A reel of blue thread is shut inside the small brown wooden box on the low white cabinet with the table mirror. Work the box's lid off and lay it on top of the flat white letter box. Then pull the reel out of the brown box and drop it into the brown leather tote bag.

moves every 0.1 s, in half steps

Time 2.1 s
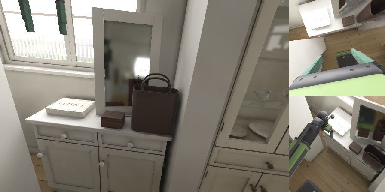C521 R412500381500600500599500489110e414433357

hold
R515500513500514496500
R538500531500534489500
R567498558501560482500
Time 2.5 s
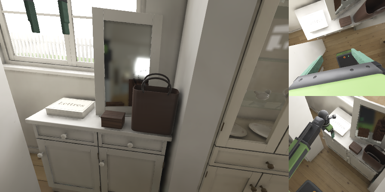C521 R416499384504600500597496478110e415433359

R591496578504582474500
R608492590510598467500
R616488595513604466500
R616484595520604465500
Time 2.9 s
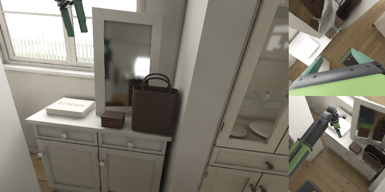C521 R434498400521598497567484428110e420433374

R617480597525602463500
R612476595530596463500
R605474589530590465500
R590474576530576469500
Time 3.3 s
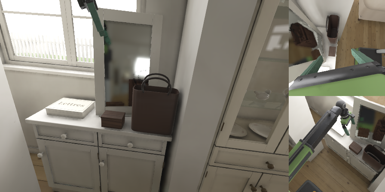C521 R453494416539592495513489401110e426433392

R575476561526562475500
R551482541519540483500
R527490521511520491500
hold
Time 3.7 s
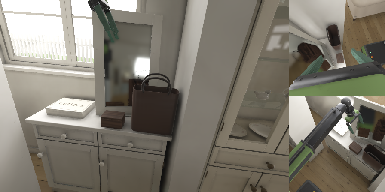C521 R462492423546589494489499401110e430432402

hold
hold
hold
R498502501
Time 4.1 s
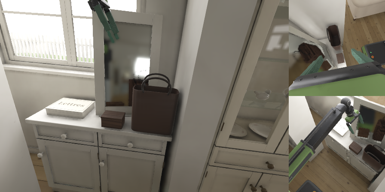C521 R462492423547588495489500401110e430432401

R498506501
R500514500e498516501
R500524500e500524500
R500532500e500532500
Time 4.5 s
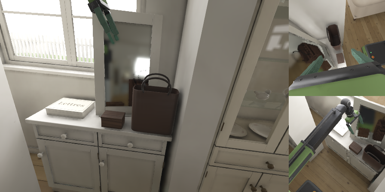C521 R461494423547588495489500401110e430435401

R500540500e500540500
R500548500e500546500
R500554500e503552501
R500562500e504554500
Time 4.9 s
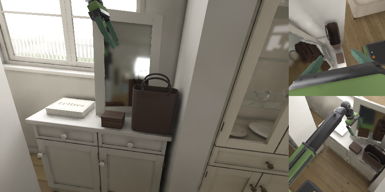C521 R461503423547588495489500401110e430442401

R500568500e509556500
R500566500e509556500
R500566500e504554500
R500566500e503554501
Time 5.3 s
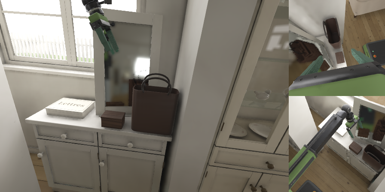C521 R461513423545589495489500401110e430452401

R500564500e503554501
R501566502e503554501
R501564502e503554501
R500564500e503554501
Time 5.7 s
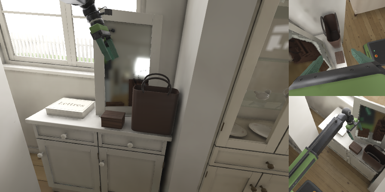C521 R462523423545589495489500401110e431462401

R500564500e502554499
R500564500e502554499
R500562500e500554500
R500562500e500554500
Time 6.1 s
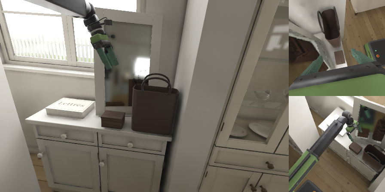C521 R462533423545589495489500401110e431472401

R500564500e500554500
R500564500e502554499
R500566500e502554499
R500566500e502554499
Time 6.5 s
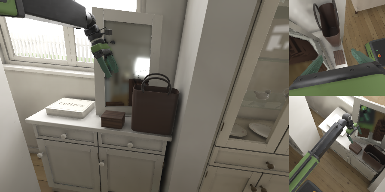C521 R462543423545589495489500401110e431482401

R500566500e502554499
R500564500e500554500
R500564500e500554500
R500564500e500554500
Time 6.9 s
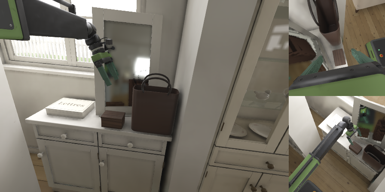C521 R462553423545589495489500401110e431492401

R500562500e500554500
R500564500e500554500
R500562500e500554500
R500562500e500554500
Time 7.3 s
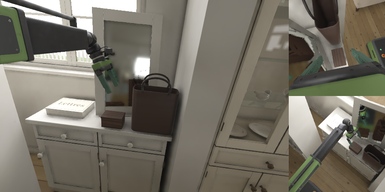C521 R462563423545589495489500401110e431502401

R500564500e502554499
R498564501e500554500
R500564500e503554501
R500564500e503554501
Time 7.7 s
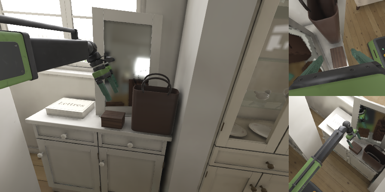C521 R462573423545589495489500401110e431512401

R500564500e502554499
R500562500e500554500
R500556500e496554502
R500546500e492552501
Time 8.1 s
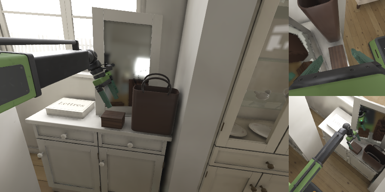C521 R462583423546589495489500401110e430522401

R500536500e494540501
R500526500e496528502
R500516500e498516501
hold
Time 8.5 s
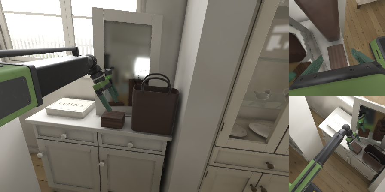C521 R462588423547588495489500401110e430528401

hold
hold
R499500507
R499500512
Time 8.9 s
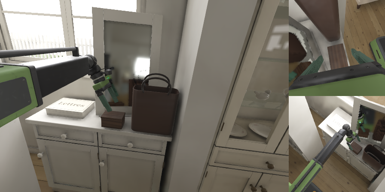C521 R462588423547588495489500401110e430529401

R498500510
hold
hold
hold
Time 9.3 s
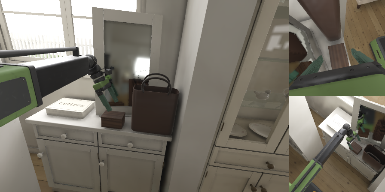C521 R461588424547588495489500401110e429529403

R500504500
R500516500e500516500
R500534500e502534499
R500552500e504546500
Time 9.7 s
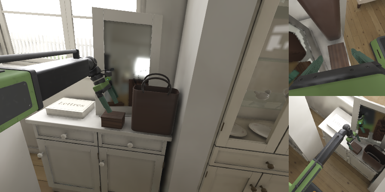C521 R461591424547588495489500401110e429531403

R501564502e506554499
R501566502e506556499
R500562500e502556499
R500548500e496552500
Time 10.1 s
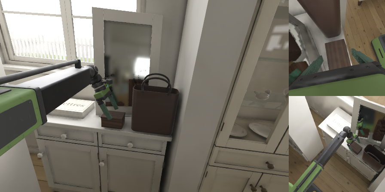C521 R461602424546589495489500401110e430541403

R500530500e495532498
hold
R500500500
hold
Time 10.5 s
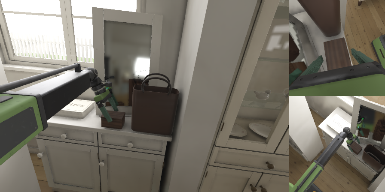C521 R461604424547588495489500401110e429545403

hold
hold
R500500500500500500460
R500500500500500500460
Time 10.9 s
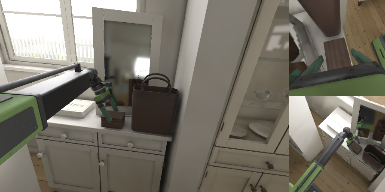C521 R461604424547588495489500401100e429545403

R500500500500500500460
R500500500500500500460
R500500500500500500490
R500500500500500500490
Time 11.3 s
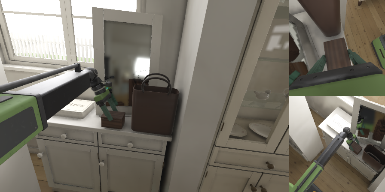C521 R461604424547588495489500401083e429545403

R500500500500500500490
hold
hold
hold
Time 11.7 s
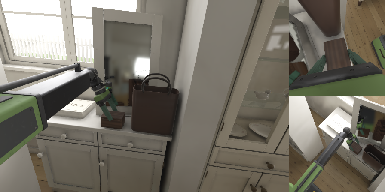C521 R461604424547588495489500401083e429545403

hold
R500494500
R500482500e499482498
R500468500e499468498
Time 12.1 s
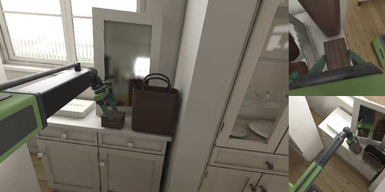C521 R461603424547588495489500401083e429544403

R500460500e499460498
R500466500e499466498
hold
hold
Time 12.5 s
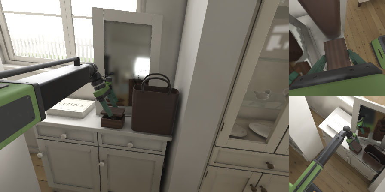C521 R461597424547588495489500401083e429538403

hold
R477500497500486500500
R452500491500474500500
R422498486500456500500
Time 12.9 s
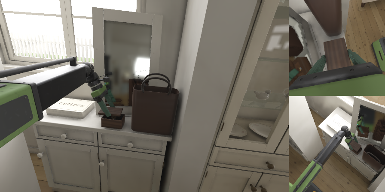C521 R456597424547588499499500400083e426538400

R402498482500448500500
R392500482500442500500
R387500482500440500500
R387500482501438502500
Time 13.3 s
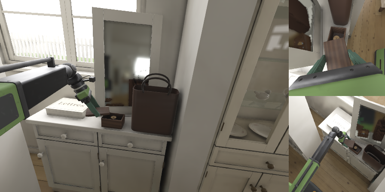C521 R438597420545588516534500406083e412538387

R388500484501438502500
R390500489501438502500
R393500499500438500500
R399500518500438500500
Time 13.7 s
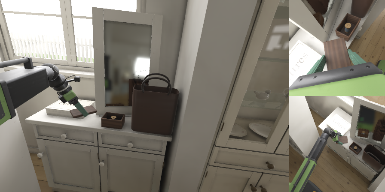C521 R419597419536588531566500425083e400538374

R406500535498440501500
R416500557500440500500
R422500572500438500500
R426500585501438502500
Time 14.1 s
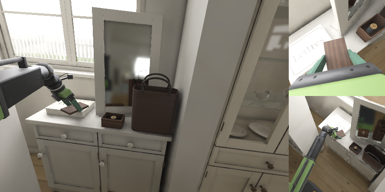C521 R404597429522588542589499454083e394538375

R429500592501438502500
R432498598501438502500
R434498599501438502500
R436498594501442502500
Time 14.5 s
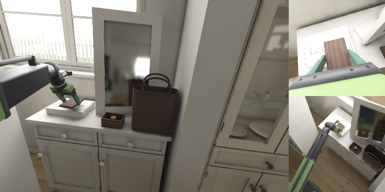C521 R391598446505588547600500490083e393538388

R441498585500446500500
R453498571500456500500
R465498555500466500500
R480498533501480502500
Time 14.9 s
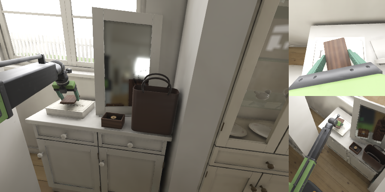C521 R383598458493588546599500516083e393538401

hold
hold
hold
R500500500
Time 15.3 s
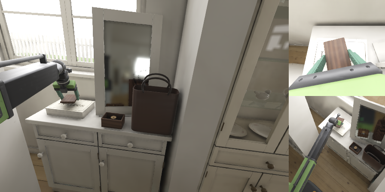C521 R383597458491588546598500518083e393538403

R500510500e500510500
R500524500e499524498
R500538500e499538498
R500540500e499540498
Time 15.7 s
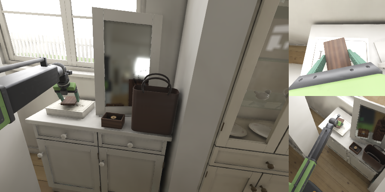C521 R383602459491588546598500518083e393542403

R500528500e500530500
hold
hold
hold
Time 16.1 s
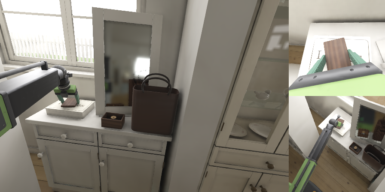C521 R383604459491588546598500518083e393545403

R500498500502500499527
R500496500504500500500
R499484503514500502500
R498470505524500505500
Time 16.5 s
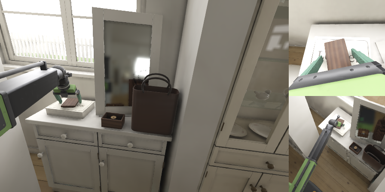C521 R382603459491587549598500518110e393545401

R499458507531500506500
R498454505531500506500
R500466504523500503500
hold
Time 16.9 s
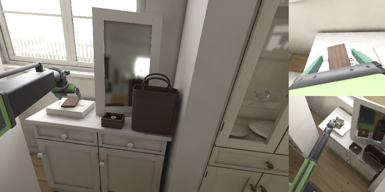C521 R382597460488577563598500518110e395545393

hold
hold
hold
R519502483498502501460
